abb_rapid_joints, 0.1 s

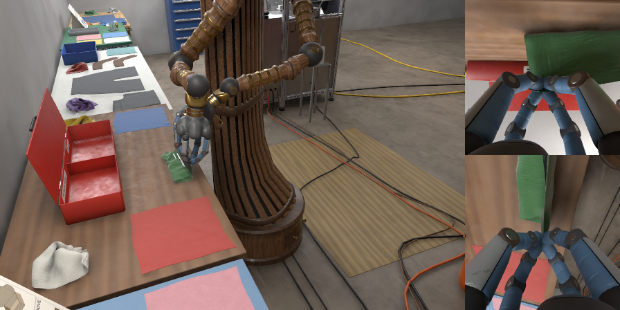R joints -8 -45 67 124 30 -98 -52, 40 -668 938, -11 -15 -98, 98 14 -13, 2, tips 0 -11 177, 11 0 177, 0 10 175, -10 -1 175. L joints -45 45 -91 81 46 -26 -46, -111 -531 959, -53 -65 -55, 79 -15 -59, 5, tips 0 13 176, 10 2 174, -2 -11 175, -12 0 174. Torso joints 532. Base. Camera 715 -1546 1599, -42 75 -51, 88 47 -3
T_ROB_R: MoveAbsJ [-8.4,-45.2,66.8,123.8,30.4,-97.6,-52.2], vmax, fine, tool0;
T_ROB_R: g_MoveTo 1.9;
T_ROB_R: Set_thumb [0.0,-11.4,177.2];
T_ROB_R: Set_index [11.0,0.4,176.8];
T_ROB_R: Set_middle [0.1,10.1,175.2];
T_ROB_R: Set_ring [-9.9,-0.7,175.3];
T_ROB_L: MoveAbsJ [-45.0,44.8,-90.6,81.1,46.0,-26.2,-46.1], vmax, fine, tool0;
T_ROB_L: g_MoveTo 4.6;
T_ROB_L: Set_thumb [0.0,13.0,176.0];
T_ROB_L: Set_index [10.2,2.4,174.4];
T_ROB_L: Set_middle [-1.6,-11.2,174.7];
T_ROB_L: Set_ring [-11.6,-0.4,174.4];
Set_torso [531.6];
Set_base [0.0,0.0,0.0];

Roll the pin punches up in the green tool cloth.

T_ROB_R: MoveAbsJ [-9.3,-45.2,69.3,122.3,33.7,-98.3,-53.7], vmax, fine, tool0;
T_ROB_R: g_MoveTo 0.0;
T_ROB_R: Set_thumb [0.0,-2.4,171.8];
T_ROB_R: Set_index [-3.3,0.2,168.0];
T_ROB_R: Set_middle [0.2,-1.1,168.2];
T_ROB_R: Set_ring [0.7,0.2,168.7];
T_ROB_L: MoveAbsJ [-46.5,45.0,-89.6,80.4,45.7,-26.4,-45.6], vmax, fine, tool0;
T_ROB_L: g_MoveTo 0.0;
T_ROB_L: Set_thumb [0.0,5.2,171.6];
T_ROB_L: Set_index [-1.0,-0.3,167.3];
T_ROB_L: Set_middle [-0.4,0.4,168.1];
T_ROB_L: Set_ring [0.5,-0.5,167.2];
Set_base [0.0,0.1,0.0];
